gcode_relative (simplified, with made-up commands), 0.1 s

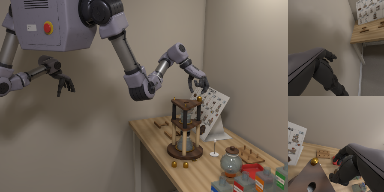R 466 -454 356, 1 1 -100, 21 -98 0, 36, tips 15 22 124, 23 72 126, 5 73 125, -11 40 66, -27 38 60. L 333 306 291, 0 -1 -100, -100 0 0, 96, tips 15 12 123, 26 -105 124, 5 -106 125, -16 -106 122, -40 -102 103. Base. Camera -827 -835 706, 85 45 -27, 47 -88 -1

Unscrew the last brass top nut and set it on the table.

T1 G91 G1 X11.1 Y1.3 Z-0.8 A0.1 B0.0 C-4.1 S36.2
